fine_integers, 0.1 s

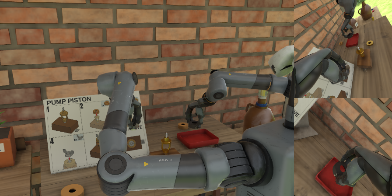R 574 -84 935, 5 0 -100, 100 0 5, 49, tips 17 14 123, 26 79 125, 6 80 124, -13 42 57. L 536 266 1011, 2 -5 -100, -47 88 -5, 12, tips 16 -33 123, 25 -61 124, 6 -61 124, -14 -43 56. Camera -346 724 1425, 82 -49 -29, -51 -86 1
57416,-8393,93549,21917,21986,573,4883,1657,1404,12325,2649,7920,12450,560,7954,12418,-1347,4197,5693,53581,26642,101091,-7567,30427,-783,1193,1634,-3271,12321,2480,-6122,12441,560,-6106,12402,-1358,-4307,5625

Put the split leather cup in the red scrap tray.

58521,-11492,90169,21934,21968,612,3386,1785,3068,12097,2558,7007,12349,560,7063,12241,-1323,4119,5737,53574,26653,101107,-7572,30424,-769,0,1770,-4203,12088,2392,-5558,12268,560,-5658,12239,-1348,-4311,5617
